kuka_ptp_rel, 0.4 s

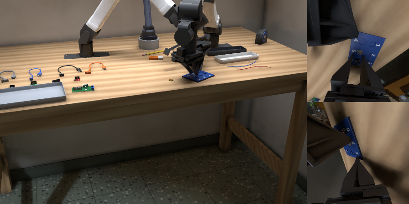R joints 65 37 96 8 115 -57, 371 122 16, 63 34 -70, -66 -25 -71, 0. L joints 33 46 64 72 89 -26, 416 87 20, -3 -1 -100, 85 52 -3, 25. Camera 1616 -352 499, -88 20 -43, 23 97 0

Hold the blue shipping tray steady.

L: PTP_REL {A1 0.00, A2 0.00, A3 -1.14, A4 1.82, A5 0.00, A6 0.00}
L: GRIP(24.8)
